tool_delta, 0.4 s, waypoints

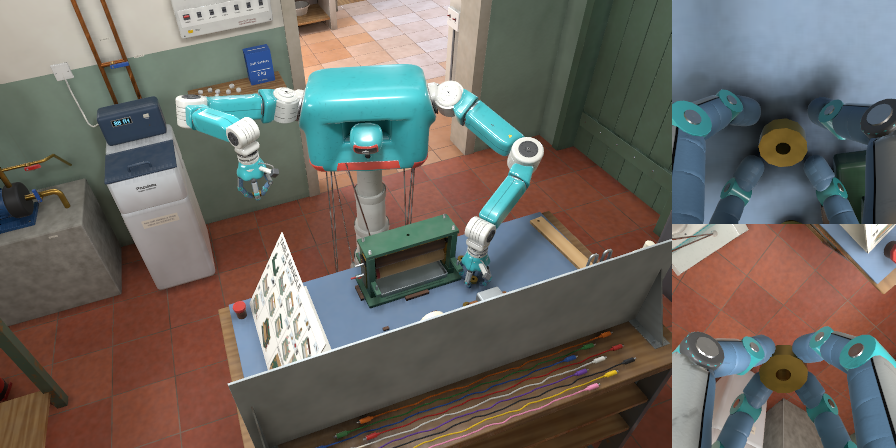R -316 941 1186, -1 100 1, -97 -1 -23, 20, tips 0 -17 122, 16 0 122, 0 17 122, -17 0 122. L 338 1267 1083, 0 100 -1, -60 0 -80, 42, tips 0 28 123, 28 0 123, 0 -28 123, -28 0 123. Base. Camera 1292, -6 67 74, 100 8 0

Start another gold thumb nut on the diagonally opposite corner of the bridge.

R500500500500500500485t500513493i479502488m500479488r523502486 L500500500500500500483t500488500i489500500m500512500r512500500 B500500500
